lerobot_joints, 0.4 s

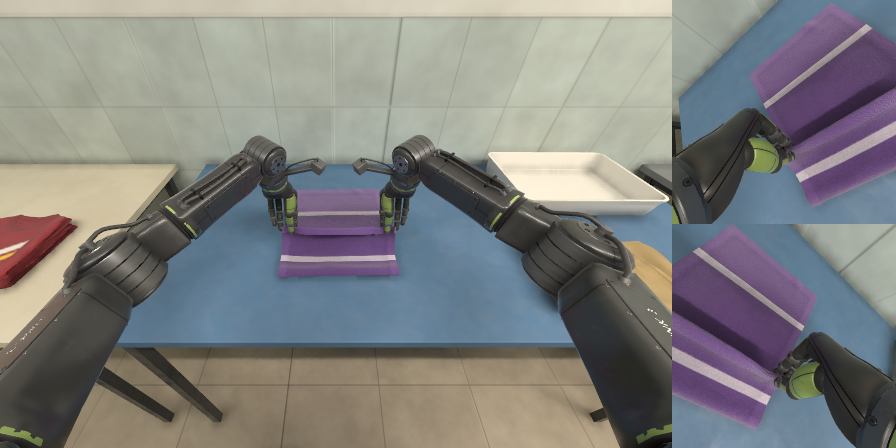R joints 78 21 -73 61 64 -80 39, 620 -130 856, -32 3 -95, 95 0 -33, 0, tips 14 37 125, 22 51 126, 3 53 125, -13 47 122, -28 49 109. L joints 73 18 -63 61 55 -85 39, 618 114 856, -32 -4 -94, -95 -1 33, 0, tips 16 -39 125, 22 -53 127, 5 -52 125, -13 -47 122, -28 -49 109. Torso joints 352. Base. Head 0 42. Camera 108 0 1328, 74 0 -67, 0 -100 0
{"right_j1.pos": 78.1, "right_j2.pos": 21.0, "right_j3.pos": -72.9, "right_j4.pos": 61.2, "right_j5.pos": 64.1, "right_j6.pos": -80.2, "right_j7.pos": 39.1, "right_grip.pos": 0, "right_thumb_x.pos": 13.7, "right_thumb_y.pos": 37.0, "right_thumb_z.pos": 124.8, "right_index_x.pos": 21.7, "right_index_y.pos": 50.8, "right_index_z.pos": 125.8, "right_middle_x.pos": 3.4, "right_middle_y.pos": 52.9, "right_middle_z.pos": 124.8, "right_ring_x.pos": -13.0, "right_ring_y.pos": 47.1, "right_ring_z.pos": 121.9, "right_little_x.pos": -27.7, "right_little_y.pos": 49.3, "right_little_z.pos": 109.1, "left_j1.pos": 73.3, "left_j2.pos": 17.5, "left_j3.pos": -62.7, "left_j4.pos": 61.2, "left_j5.pos": 55.4, "left_j6.pos": -85.1, "left_j7.pos": 38.6, "left_grip.pos": 0, "left_thumb_x.pos": 16.1, "left_thumb_y.pos": -38.6, "left_thumb_z.pos": 125.0, "left_index_x.pos": 22.0, "left_index_y.pos": -53.2, "left_index_z.pos": 126.5, "left_middle_x.pos": 4.9, "left_middle_y.pos": -52.5, "left_middle_z.pos": 124.7, "left_ring_x.pos": -12.8, "left_ring_y.pos": -47.3, "left_ring_z.pos": 121.9, "left_little_x.pos": -27.6, "left_little_y.pos": -49.2, "left_little_z.pos": 109.4, "t1.pos": 352.3, "forward.pos": 0.0, "left.pos": 0.0, "turn_left.pos": 0.0, "pan.pos": -0.1, "tilt.pos": 42.0}

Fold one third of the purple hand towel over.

{"right_j1.pos": 77.2, "right_j2.pos": 16.3, "right_j3.pos": -72.8, "right_j4.pos": 50.4, "right_j5.pos": 64.0, "right_j6.pos": -76.8, "right_j7.pos": 33.5, "right_grip.pos": 0, "right_thumb_x.pos": 21.0, "right_thumb_y.pos": 79.0, "right_thumb_z.pos": 101.2, "right_index_x.pos": 18.7, "right_index_y.pos": 26.0, "right_index_z.pos": 113.2, "right_middle_x.pos": 4.4, "right_middle_y.pos": 41.8, "right_middle_z.pos": 119.3, "right_ring_x.pos": -13.0, "right_ring_y.pos": 47.6, "right_ring_z.pos": 121.9, "right_little_x.pos": -27.6, "right_little_y.pos": 50.1, "right_little_z.pos": 109.2, "left_j1.pos": 73.3, "left_j2.pos": 13.1, "left_j3.pos": -62.9, "left_j4.pos": 50.1, "left_j5.pos": 55.0, "left_j6.pos": -80.5, "left_j7.pos": 33.4, "left_grip.pos": 0, "left_thumb_x.pos": 21.3, "left_thumb_y.pos": -81.4, "left_thumb_z.pos": 99.8, "left_index_x.pos": 18.8, "left_index_y.pos": -27.2, "left_index_z.pos": 113.2, "left_middle_x.pos": 5.0, "left_middle_y.pos": -41.7, "left_middle_z.pos": 118.9, "left_ring_x.pos": -12.8, "left_ring_y.pos": -48.2, "left_ring_z.pos": 121.8, "left_little_x.pos": -27.5, "left_little_y.pos": -49.5, "left_little_z.pos": 109.3, "t1.pos": 352.3, "forward.pos": 0.0, "left.pos": 0.0, "turn_left.pos": 0.0, "pan.pos": -0.1, "tilt.pos": 41.8}
